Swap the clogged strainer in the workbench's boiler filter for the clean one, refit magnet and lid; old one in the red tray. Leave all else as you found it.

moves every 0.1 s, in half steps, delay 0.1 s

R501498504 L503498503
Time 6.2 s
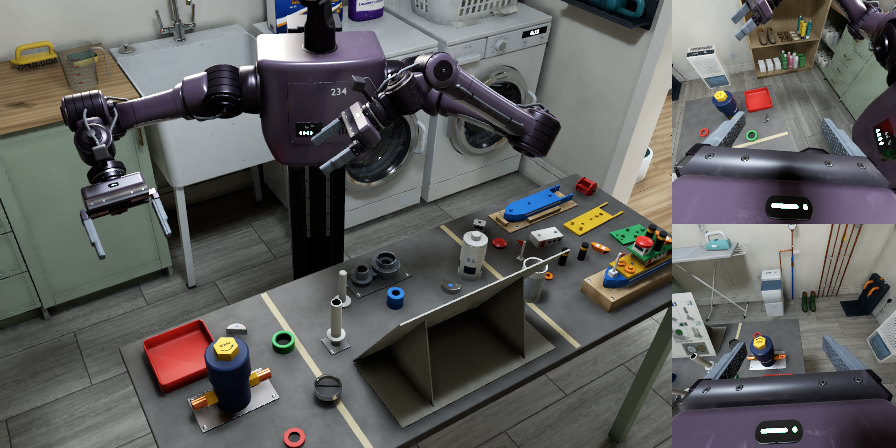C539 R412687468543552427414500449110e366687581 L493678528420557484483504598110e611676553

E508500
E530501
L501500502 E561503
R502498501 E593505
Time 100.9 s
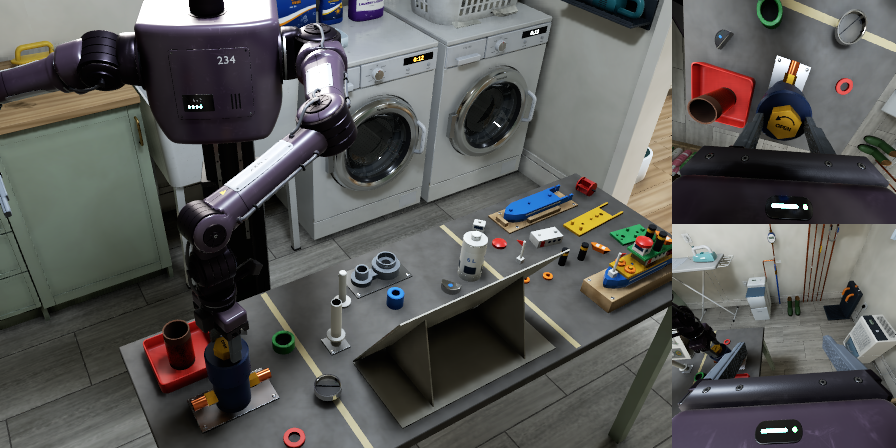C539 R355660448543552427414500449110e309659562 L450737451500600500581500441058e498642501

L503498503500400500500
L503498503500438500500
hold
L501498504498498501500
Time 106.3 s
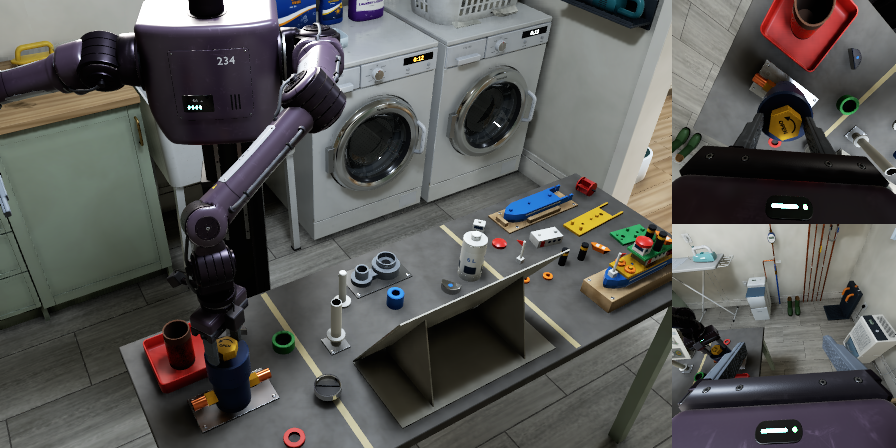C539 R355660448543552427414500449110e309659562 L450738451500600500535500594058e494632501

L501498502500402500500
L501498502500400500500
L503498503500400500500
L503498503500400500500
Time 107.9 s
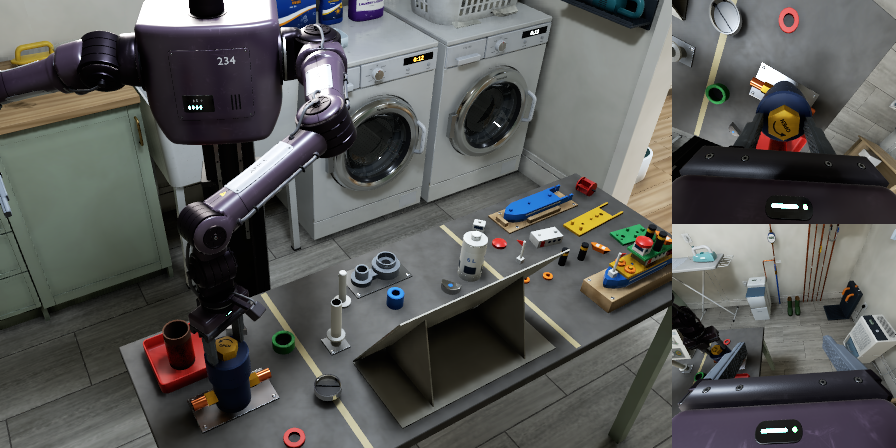C539 R355660448543552427414500449110e309659562 L450738451500600500456500410058e498643501

L503498503500400500500e493502501
L504498502500400500500e493504501
L503498503500400500500e492502499
L503498503500422500500
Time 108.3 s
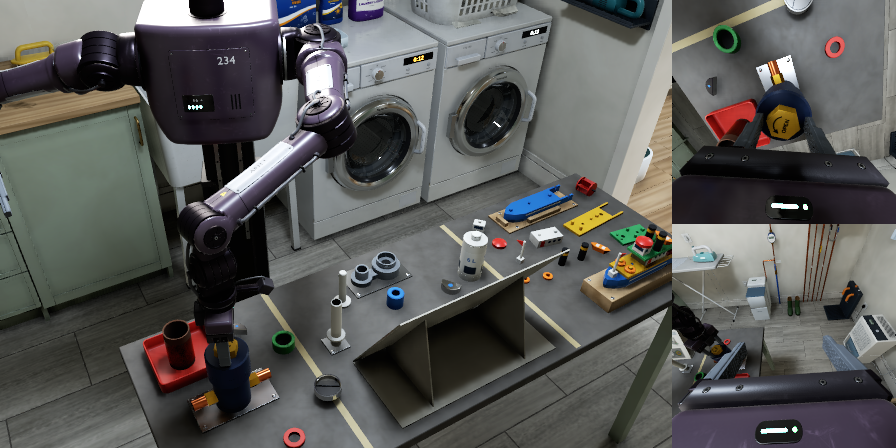C539 R355660448543552427414500449110e309659562 L450738451500600500530500405058e499643501

L500498503500462500500
hold
hold
hold
hold
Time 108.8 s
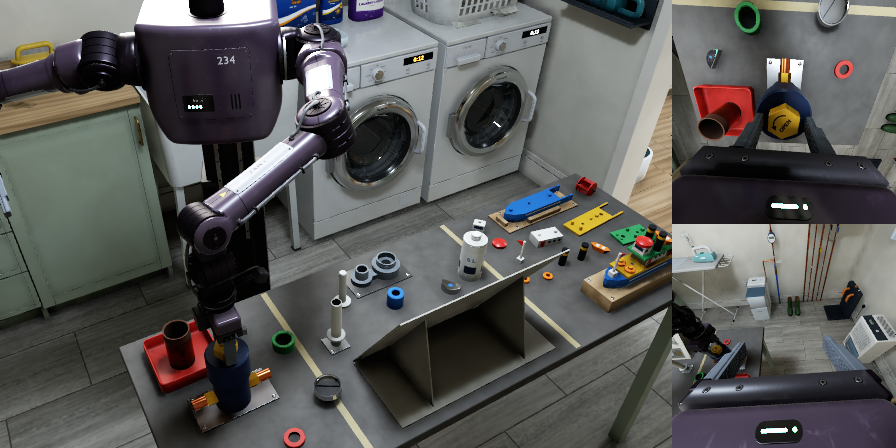C539 R355660448543552427414500449110e309659562 L450738451501600500546500411058e498644501

L504500505500500500460
L503500503500500500460
L503498503498500501460
L501498504498502501460
L503498503500500500460
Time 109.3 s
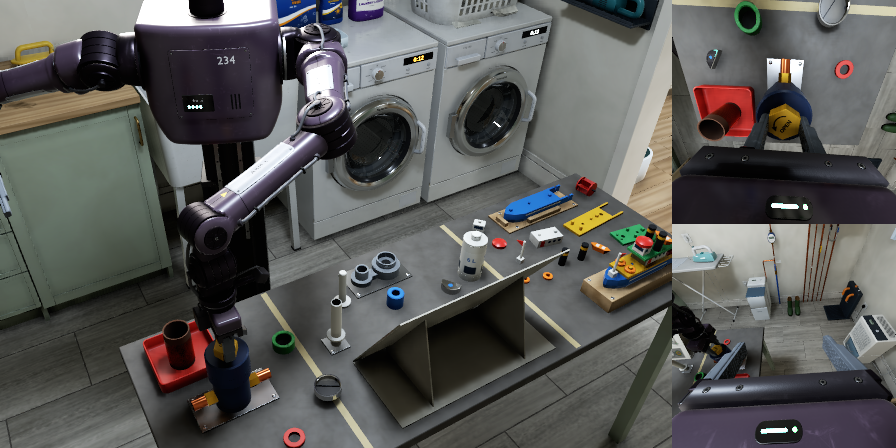C539 R355660448543552427414500449110e309659562 L450738451500600500545500411040e499644501

hold
L503498503500508500500
L503498503500546500500
L503498503500586500500
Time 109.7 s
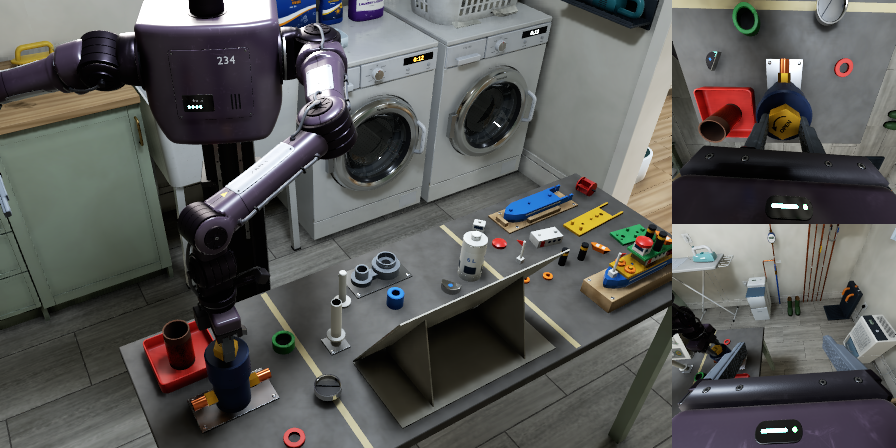C539 R355660448543552427414500449110e309659562 L450738451500600500532500405040e499643501

L503498503500602500500e483474499
L503498503500606500500
L503498503500606500500
L504498502500606500500
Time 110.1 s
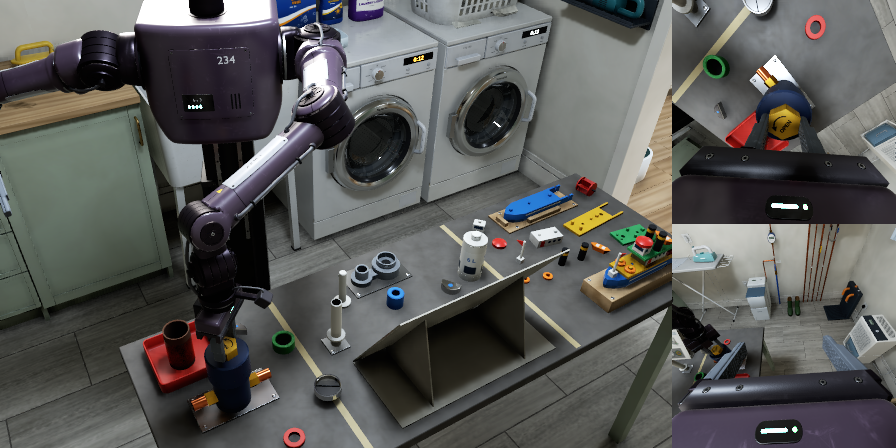C539 R355660448543552427414500449110e309659562 L450738451500600500455500411040e497637501

L503498500500608500500e473470502
L503498500500606500500e480478501
L503498500499606498500e487494500
L503498500500606500500e494500500
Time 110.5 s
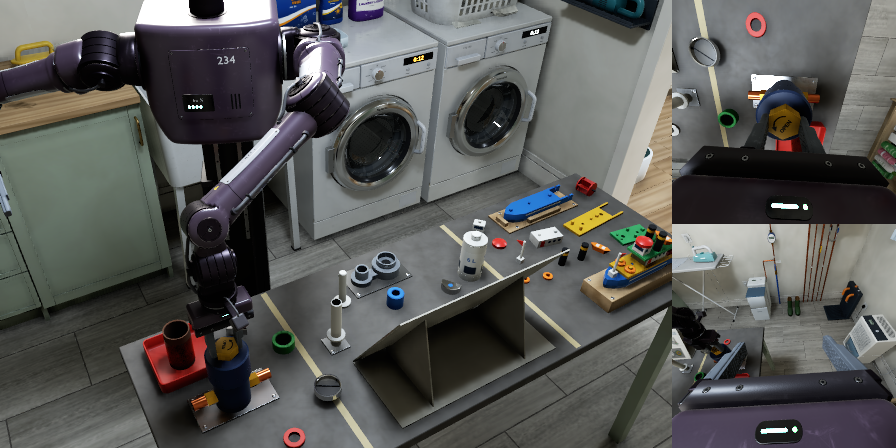C539 R355660448543552427414500449110e309659562 L450739451500600500404500472040e494633501

L503498500500608500500e494500500
L501498502498606501500e494502500
L501498502498606501500e494506500
L501498502498606501500e497504500
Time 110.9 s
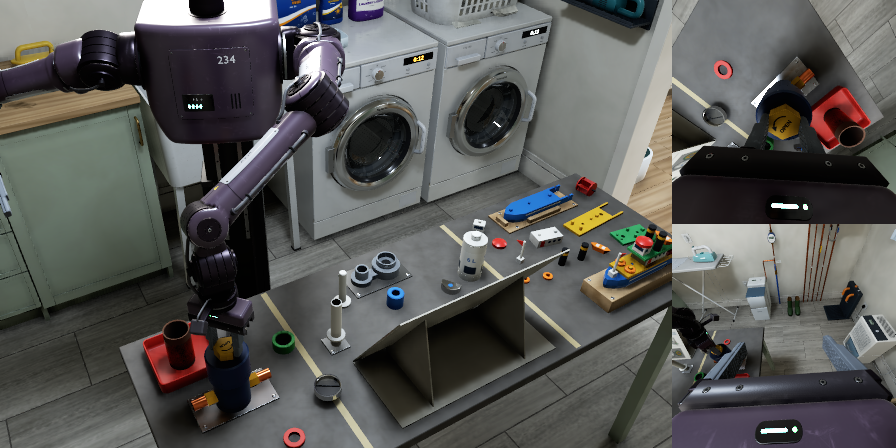C539 R355660448543552427414500449110e309659562 L450739451500600500409500541040e494632501

L501498502498606501500e490500501
L501498502498608501500e497502500
L500498503498608501500e494504500
L500498503498606501500e494504500
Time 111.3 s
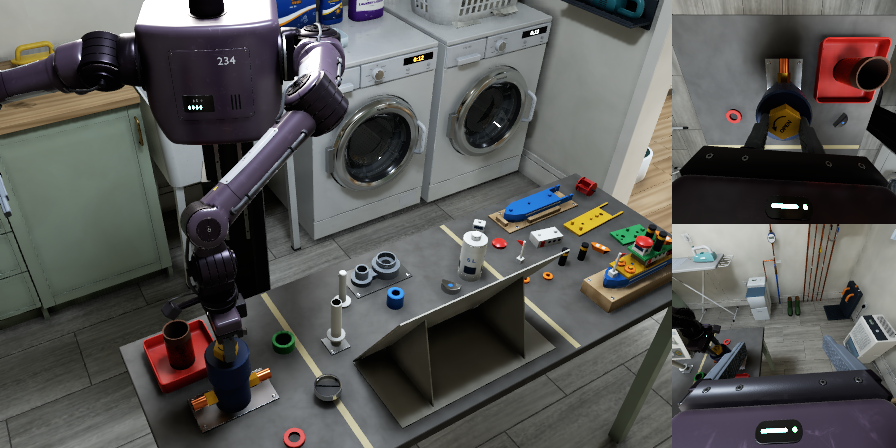C539 R355660448543552427414500449110e309659562 L451739451501600500477500597040e494632501

L500498503498606501500e494508500
L500498503500600503500
L501498504501564502500
L501498504500524500500
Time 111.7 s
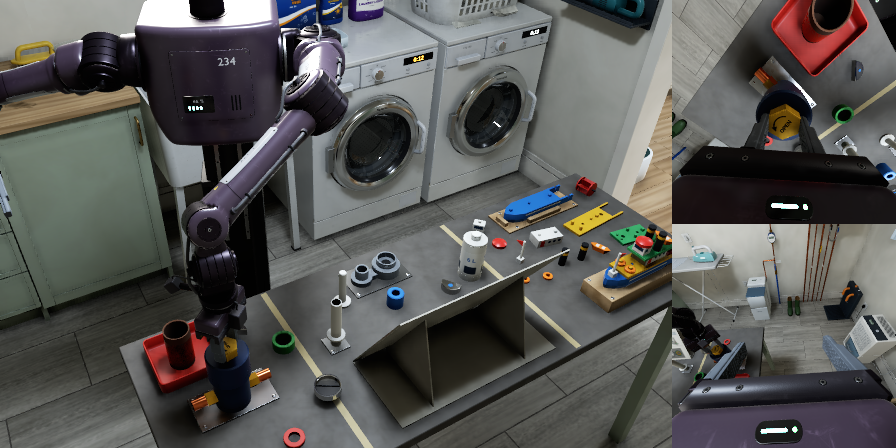C539 R355660448543552427414500449110e309660562 L450739451500600500538500592041e494631501

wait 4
L500498506
hold
hold
L500498506500512500534
hold
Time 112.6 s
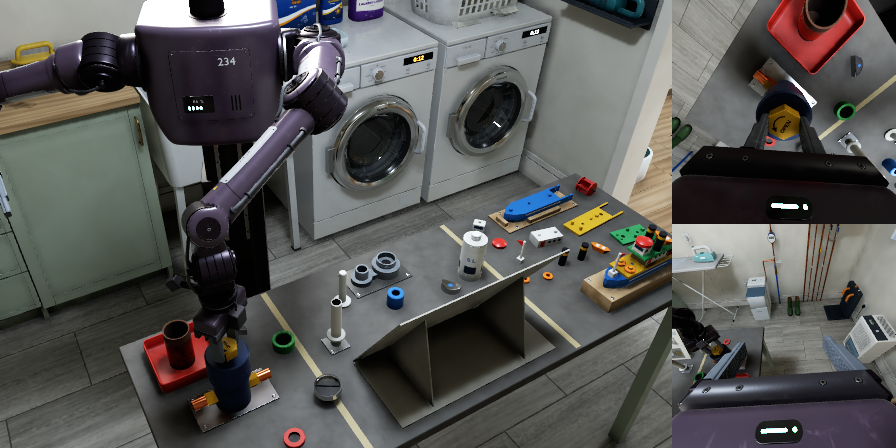C539 R355660448543552427414500449110e309660562 L450739451500600500539500592041e493631501

hold
hold
hold
hold
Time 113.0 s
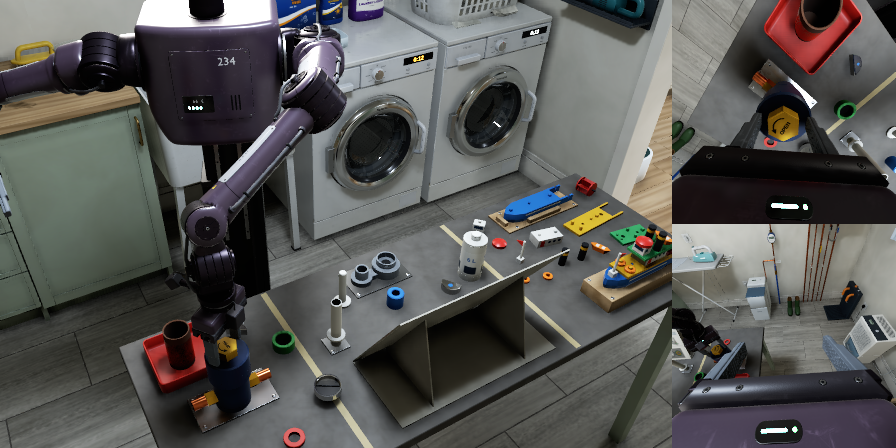C539 R355660448543552427414500449110e309660562 L450739451500600500543500590075e493630501

L504486502
L503462503
L504438502495492504500
L510422499490480506500
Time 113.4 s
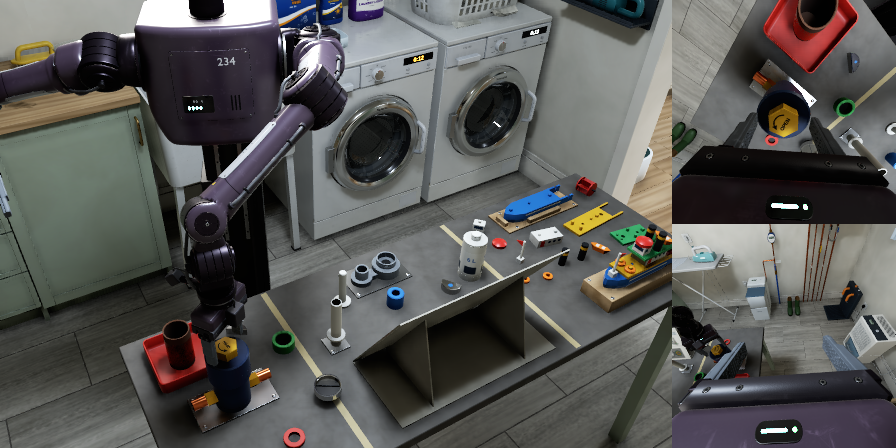C539 R355660447543552427414500449110e309660562 L450733451500600499543500590075e496625502

L526424497485472510500
L549438493483470511500
L570452491482470510500
L581460487482470510500
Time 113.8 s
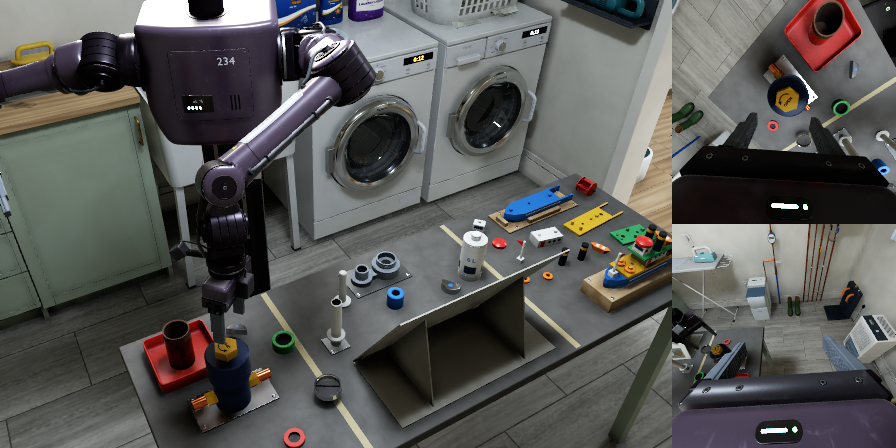C539 R355660448543552427414500449110e309660562 L458718450494599487523514596075e514617508

L572468489486474509500
L556476492490482506500
L536486496493488504500
L516494500
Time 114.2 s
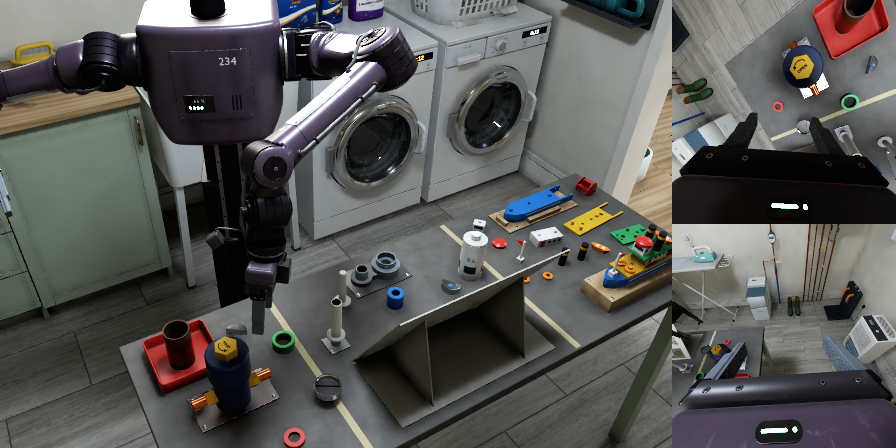C539 R355660448543552427414500449110e309660562 L472712447492597476505525597075e526616513

hold
hold
hold
hold
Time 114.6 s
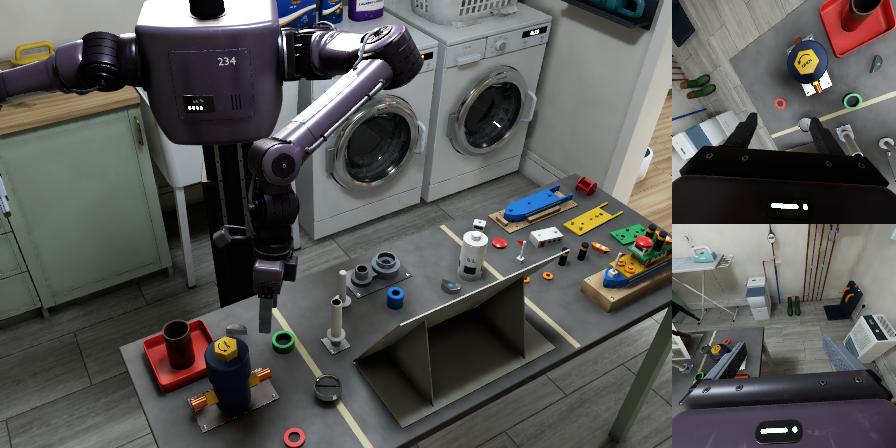C539 R355660448543552427414500449110e309660562 L472712447492597475504525597075e527616514

hold
L504500502
hold
hold
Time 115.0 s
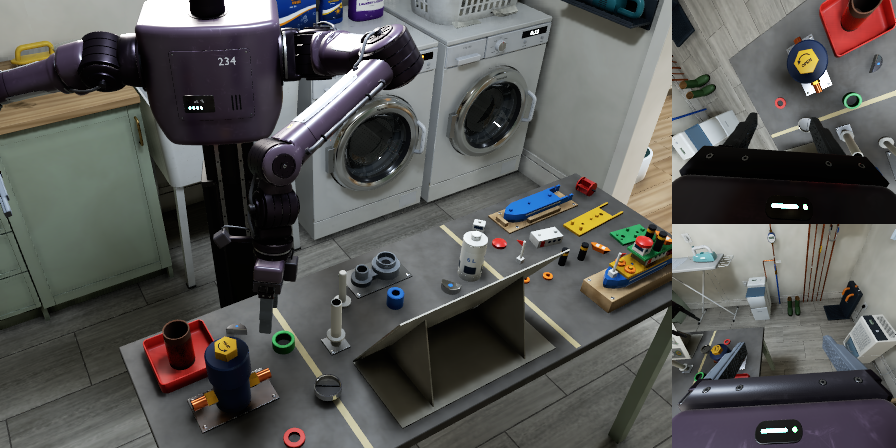C539 R355660448543552427414500449110e309660562 L473712447492597475504525597075e527616514

hold
hold
hold
L503498503
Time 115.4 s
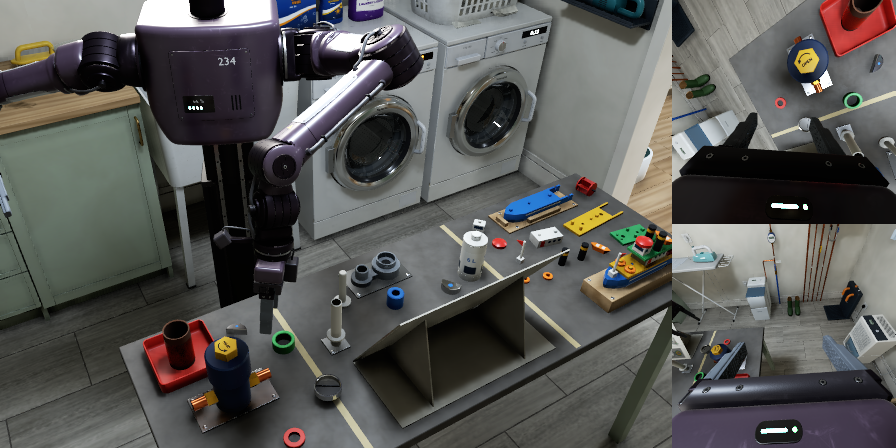C539 R355660448543552427414500449110e309660562 L473712447492597475504525597075e527616514

hold
hold
hold
hold
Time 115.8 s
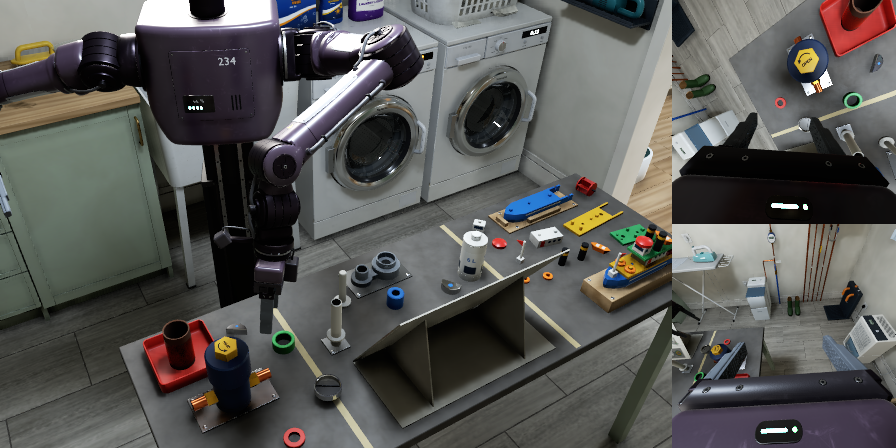C539 R355660448543552427414500449110e309660562 L473712447492597475504525597075e527616514

done
